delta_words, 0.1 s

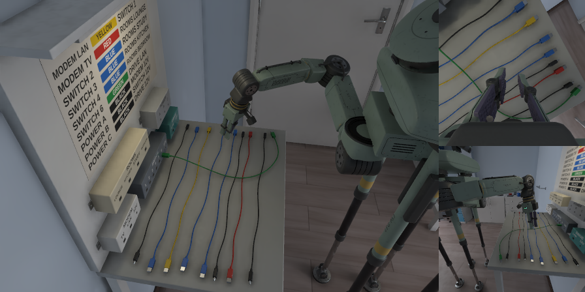R 36 768 946, -20 96 18, 68 1 73, 24. Base. Camera 894, 0 67 75, 100 0 0

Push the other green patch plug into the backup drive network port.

R right 46 down 1 away 26 cw 9 tipright 1 B500500500
